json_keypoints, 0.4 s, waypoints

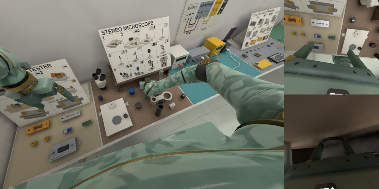R 592 -180 17, 81 -10 -58, 12 99 -1, 57. L 407 276 247, 2 0 -100, 1 -100 0, 110. Base. Camera 133 -19 604, 50 -15 -85, -28 -96 0
{"right": {"points": [495.1, -167.6, 86.9, 587.3, -218.3, 17.7, 596.9, -142.2, 17.2]}, "left": {"points": [404.6, 275.8, 366.9, 407.2, 210.9, 246.8, 406.2, 340.9, 246.9]}, "base": [0.0, 0.0, 0.000]}

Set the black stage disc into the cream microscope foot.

{"right": {"points": [489.5, -167.4, 91.9, 582.1, -215.6, 22.5, 591.2, -143.2, 22.6]}, "left": {"points": [404.6, 275.8, 366.9, 407.1, 210.9, 246.8, 406.1, 340.9, 247.0]}}
